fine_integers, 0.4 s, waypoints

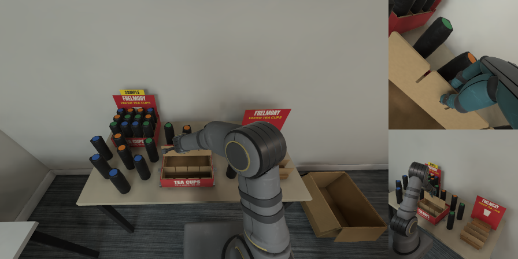R 504 202 923, 8 -1 -100, 100 0 8, 0, tips 14 33 104, 18 44 106, 4 44 105. Base. Camera 21 158 1541, 70 -2 -71, -2 -100 0
50364,20186,92303,21703,21756,761,0,1425,3320,10421,1845,4350,10564,380,4399,10546,0,0,0

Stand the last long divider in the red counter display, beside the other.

50244,20214,91080,21096,21610,863,10,1611,4778,9869,1661,3259,10081,408,3908,10258,13,-10,2
